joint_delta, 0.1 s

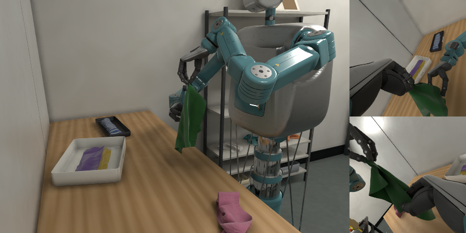R joints 21 47 -46 106 132 -30 -6, 379 -55 214, -34 93 -14, 94 34 0, 9, tips 15 36 123, 21 58 124, 4 61 124. L joints 75 15 -58 126 48 -101 54, 394 -24 367, 9 -6 -99, -81 58 -10, 0, tips 13 -43 123, 24 -53 125, 5 -54 125. Torso joints 367. Base. Camera 839 903 532, -37 -89 -29, -92 39 -2

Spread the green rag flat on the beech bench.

R503498499498499500501498t500499501i500498501m500496501 Lt504477490i496514493m500508496 B500500500
